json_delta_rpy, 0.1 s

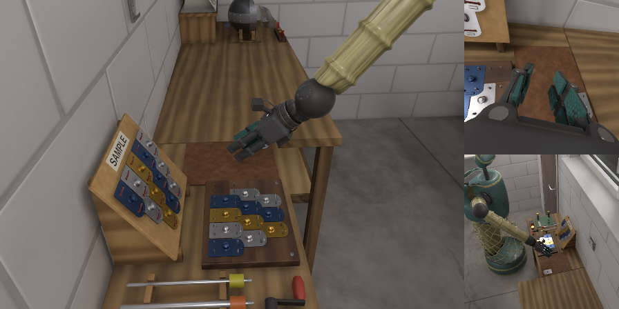R 828 -329 89, 70 20 -68, 28 -96 0, 40. Base. Camera 405 281 571, 49 -66 -57, -81 -58 -2

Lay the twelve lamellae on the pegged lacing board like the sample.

{"arm": {"position": {"x": 7.3, "y": -21.8, "z": 0.0}, "rotation": {"roll": -0.2, "pitch": 0.2, "yaw": -0.1}}}
